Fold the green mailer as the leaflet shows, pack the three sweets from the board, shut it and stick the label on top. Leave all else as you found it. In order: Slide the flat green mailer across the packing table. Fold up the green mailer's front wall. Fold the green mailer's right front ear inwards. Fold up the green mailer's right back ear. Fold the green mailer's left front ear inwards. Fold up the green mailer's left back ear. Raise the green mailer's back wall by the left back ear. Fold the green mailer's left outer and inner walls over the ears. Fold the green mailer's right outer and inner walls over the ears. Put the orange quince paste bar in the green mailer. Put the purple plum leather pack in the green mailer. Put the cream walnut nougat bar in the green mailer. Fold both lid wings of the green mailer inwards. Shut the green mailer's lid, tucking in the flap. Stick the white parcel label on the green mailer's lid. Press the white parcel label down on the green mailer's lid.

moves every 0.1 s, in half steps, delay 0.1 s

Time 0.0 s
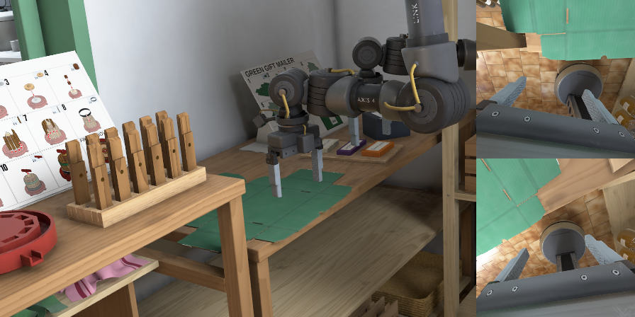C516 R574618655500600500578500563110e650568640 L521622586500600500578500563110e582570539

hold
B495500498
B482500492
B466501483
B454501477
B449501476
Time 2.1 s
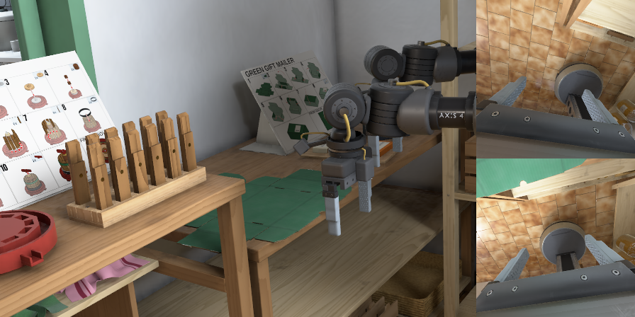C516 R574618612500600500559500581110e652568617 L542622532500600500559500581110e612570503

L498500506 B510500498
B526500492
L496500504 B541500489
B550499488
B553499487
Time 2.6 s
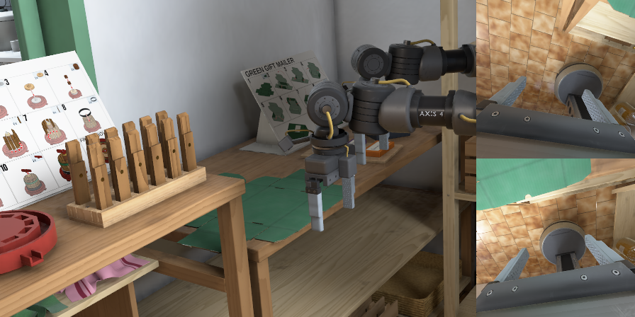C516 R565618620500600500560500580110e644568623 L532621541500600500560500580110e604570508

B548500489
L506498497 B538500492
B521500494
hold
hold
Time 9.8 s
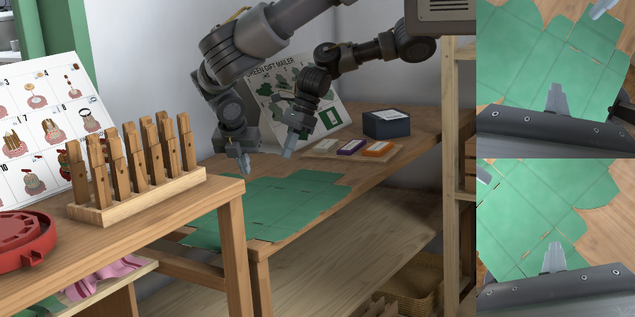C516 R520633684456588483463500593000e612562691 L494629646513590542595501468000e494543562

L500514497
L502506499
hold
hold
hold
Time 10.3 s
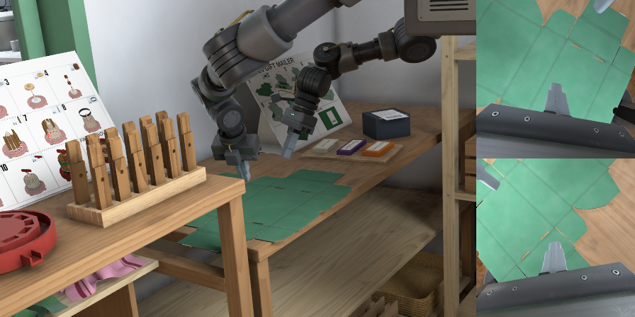C516 R520633684456588483463500593000e612562691 L493634646514590542595500467000e496545563

R500524500498512504500 L499522498504486499500
R500550500496522508500 L500544500509472498500
R502562499497528510500 L502556499510466497500
R500556500499526511500 L498552501512468499500
R500546500499518508500 L499546498507474499500e522534485
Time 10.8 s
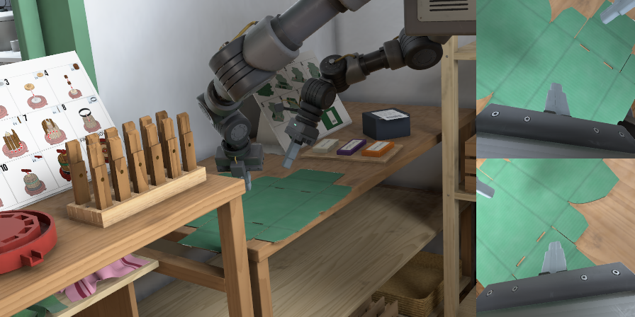C516 R520642684450586487476500597000e615568687 L493641646508588548599500483000e499552559

R500534500499510506500 L500538500506482501500e516524495
R500524500 L500530500503490500500
R501520502 L500524500
L500512500
hold
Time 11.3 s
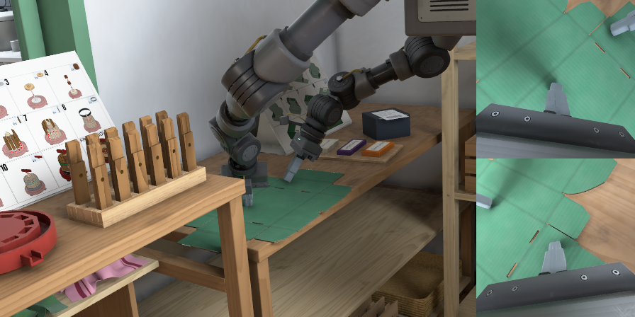C516 R520650684445583491484500599000e617572683 L493650646501585552600500498000e504558558

L500514500
hold
hold
R504514502 L504512505
R508514507 L506512511
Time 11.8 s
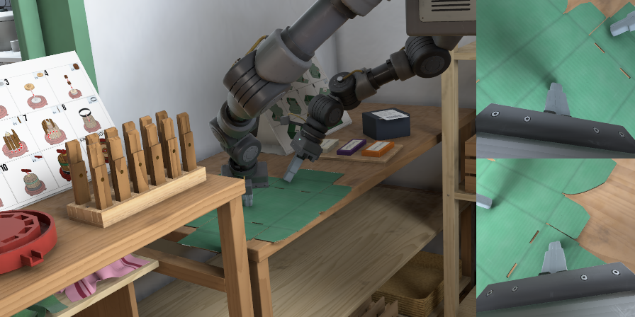C516 R520650684444583492485500599000e617572683 L493650646501585553600501498000e504558558

R515514516499500496500 L512512518
R523514525 L521512529
R529514533 L527512537502502499500
R532514534 L528512539
R532514534501500494500 L528512539
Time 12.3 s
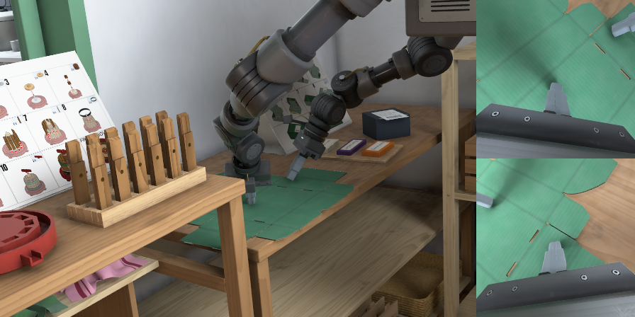C516 R522650687445583491484500599000e620572685 L495650650500585553600501498000e506559561

R530514532 L527512537
R528514529 L524512534
R525514526500498497500 L522512531
R520514522 L520512525
R515514516 L515512519
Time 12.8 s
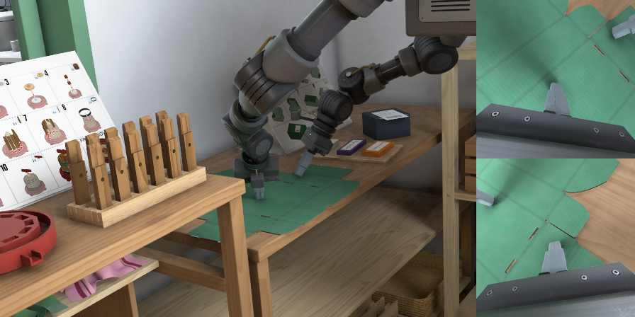C516 R529650694445583491484500599000e624571689 L501650657500585553600501498000e509559568

R509514511501500494500
hold
hold
R511514501500498497500 L512512503499504498500
R522514498502494496500 L523512500497510500500
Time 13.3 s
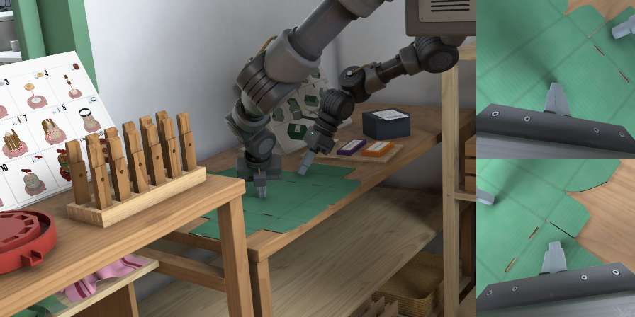C516 R530650696446584491483500599000e625571690 L502650659500585553600501498000e510560569

R537514491501486492500 L538512493493518501500
R550514486501482489500 L553512486490526500500
R562514482503478488500 L563512483488530502500
R567514478504476486500 L568512479488534502500
R569514478504474486500 L569512478488536502500
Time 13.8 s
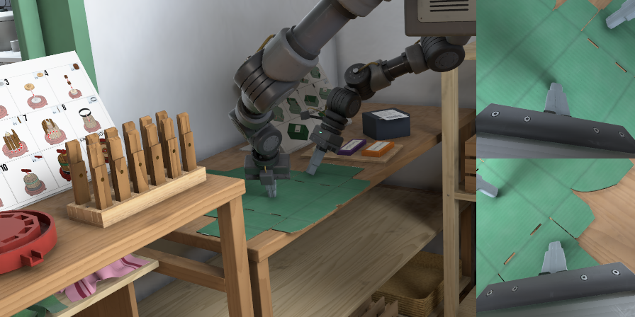C516 R538650694451586487472499596000e631571693 L510650657507587548598503482000e509559570

R568514479503474488500 L569512478487536503500e503490520
R569514478503474488500 L571512477487536503500e504490525
R567514478503474488500 L568512477487534500500
R565514479503476488500 L564512478487532500500
R558514480501478489500 L556512481488530501500
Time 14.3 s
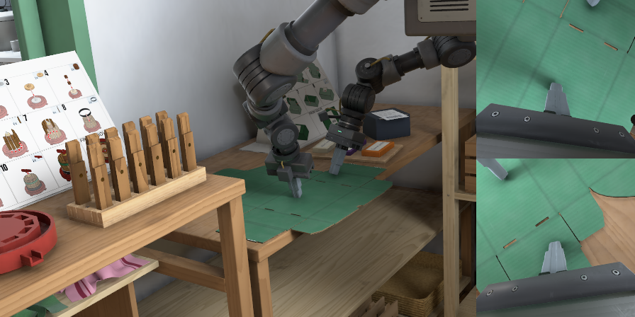C516 R554650688461590481451498587000e640569698 L526650652517592536588503453000e509556573

R544514485500484490500 L546512487493522501500
R533514490501488492500 L534512488494516499500
R521514494 L522512493
hold
hold
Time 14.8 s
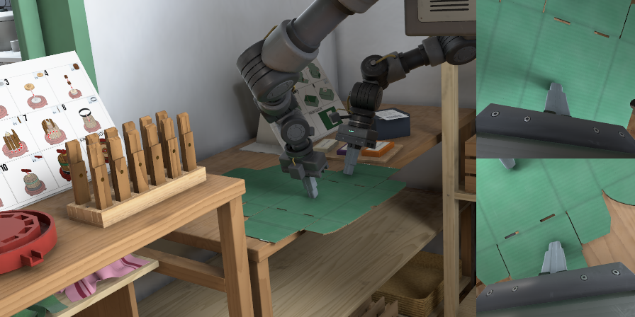C516 R562650686468592478441499581000e643568699 L535650649520594528579502439000e511555577

hold
R523480477498500497500e523494510 L492494509498506497540
R536454456497502500500 L478482520498508497540
R534454443494512512500 L470486526500508500540
R531476432492520522500 L478506517500506500540
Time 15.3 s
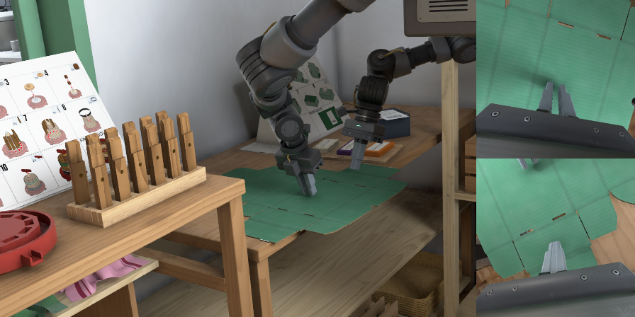C516 R567644680467592478442499581000e648568701 L532648652522594526576500436019e510553580

R532490421493524526500 L486518508500504500538
R531492417491526527500 L494522502
R533494413490526529500 L499518498
R531494417491526527500
R530494418491526527500
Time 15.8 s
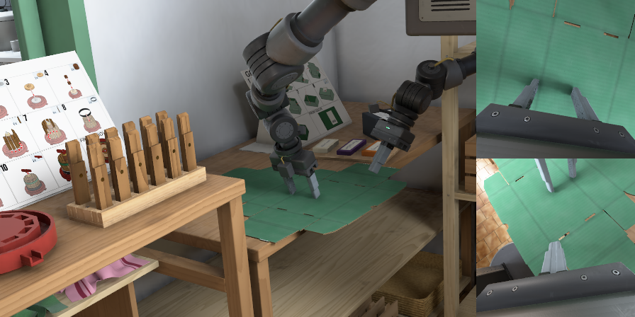C516 R576641658442579481463495593000e674574689 L530650654523594526575500434064e513552584

R528496419491524527500
R527500425491526527500
R522510431491526527500
R519536437493526526500
R511560440493524523500
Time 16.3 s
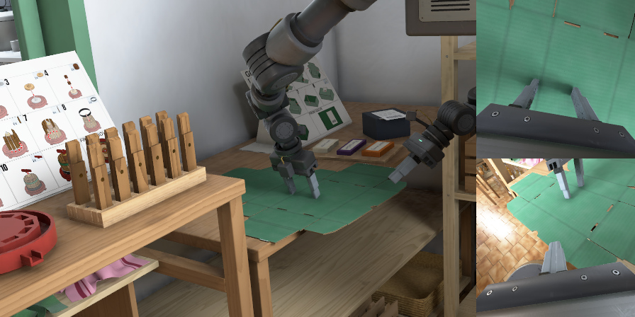C516 R583642638421561491486497599000e695579663 L530650654523594526575500434064e513552584

R501574453492518519500
R487574477496512514500
R476570501498508507500
R465556520
R460526529
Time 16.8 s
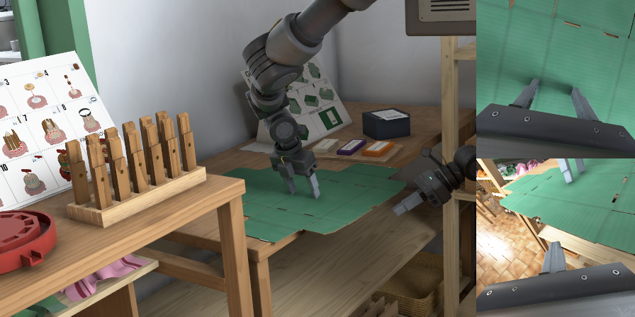C516 R581660631413550500499500600000e690585644 L530650654523594526575500434064e513552584

R462494530499498496500
R478464520500498490500
R492444509500500484500
R497434502498500478500
R489432506500498474500e508494529
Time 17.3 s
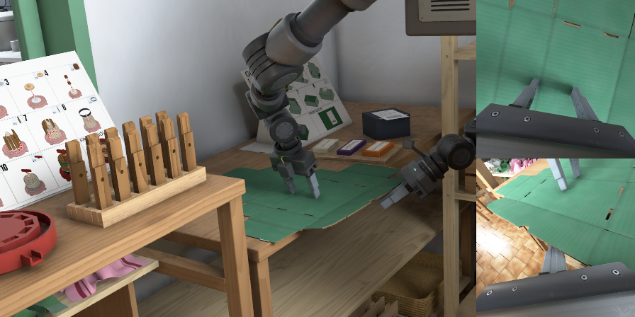C516 R575654636418557499499500600000e687586648 L530650654523594526575500434064e513552584

R477434516500496472500
R469440525500494472500
R459450532500494472500
R454464539502494470500
R445476546501496476500
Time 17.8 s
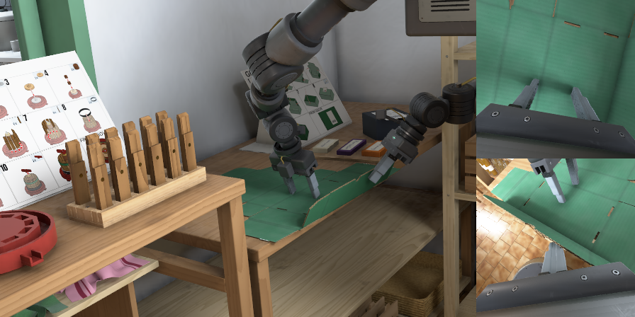C516 R570640640434575497495500600000e682586657 L530650654523594526575500434064e513552584

R443490547501498482500
R451506541500500487500
R457514536501500492500
R467522529499500493500
R470524524501500494500
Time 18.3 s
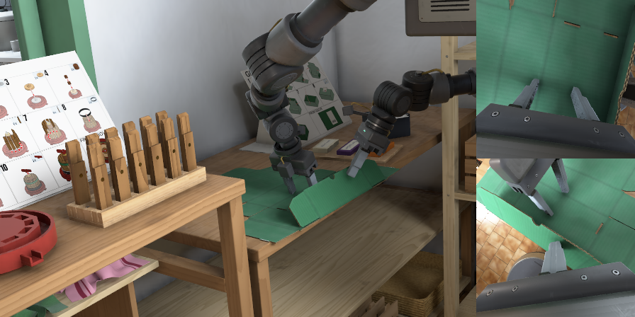C516 R558640651448585496493500600000e662588664 L529650654523594526575500434064e513553584

R481518515
hold
R491508507
hold
hold
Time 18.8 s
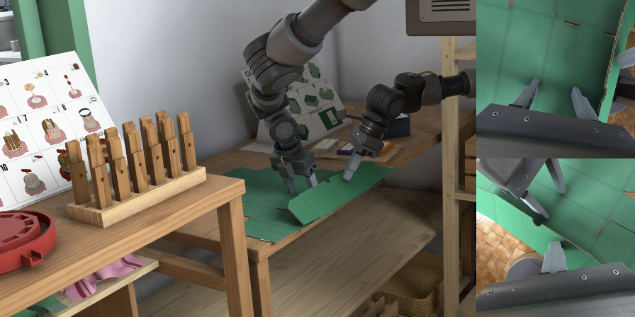C516 R556642653449586497493500600000e658588665 L529650654523594526575500434064e513553584

hold
hold
hold
hold
R492502503
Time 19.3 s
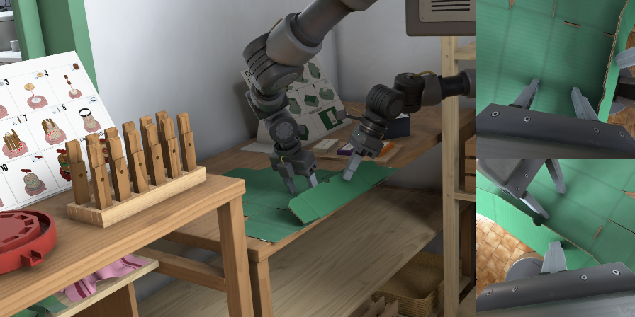C516 R556642653449586497493500600000e658588665 L529650654523594526575500434064e513553584

R502492496500502503500
R511482489499502506500
R518480484498500507500
R522484480498500507500
R525490477501500507500
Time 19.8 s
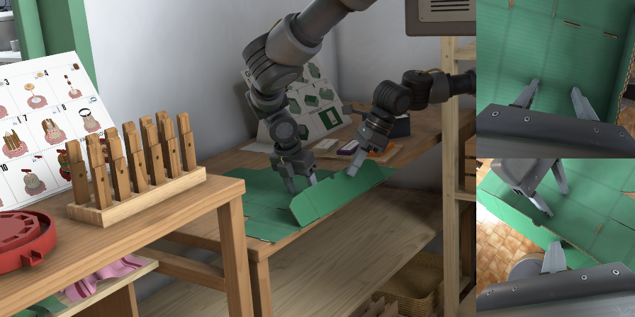C516 R559638650446584496494500600000e662588664 L529650654523594526575500434064e513553584

R527494473501500507500
R527500473499500508500
R533506477497500510540
R554510485499500506540
R570512495500500503540
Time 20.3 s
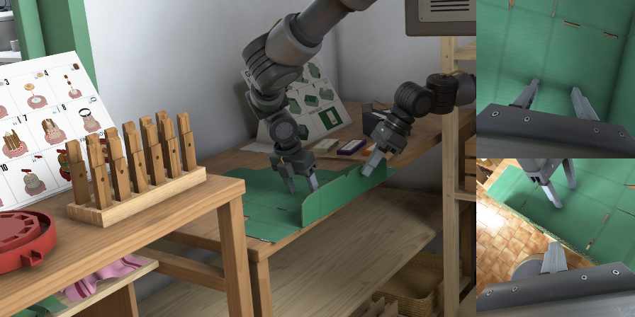C516 R568637643440580496494500600006e674587662 L529650654523594526575500434064e513553584

R548508500501500502540
R518504501500500500528
hold
hold
hold
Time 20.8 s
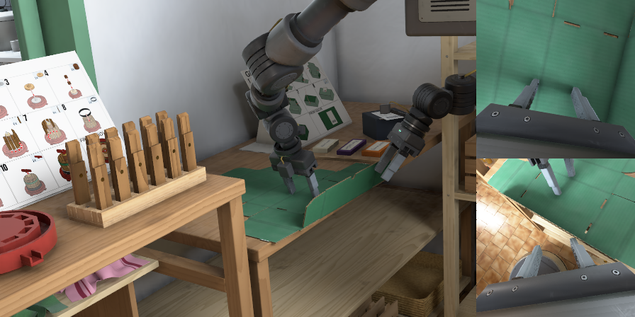C516 R576638643440580496494500600056e685584662 L529650654523594526575500434064e513552584

hold
hold
hold
R497504502
hold
hold
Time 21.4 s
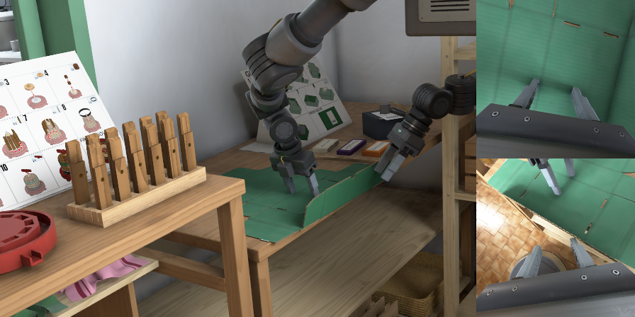C516 R576639643440580496494500600056e684584662 L529650654523594526575500434064e513553584

hold
R514504512500486497485
R533506522502472493500
R544508529503466490500
R545510528503466490500
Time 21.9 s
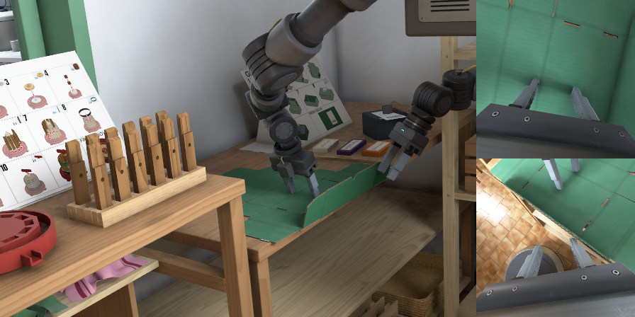C516 R581639645443581490481499598047e685582669 L529650654523594526575500434064e513553584

R544512526503466490500
R542510528503466490515
R535508531501466492500
R522508534501466492500
R492506542501470494500
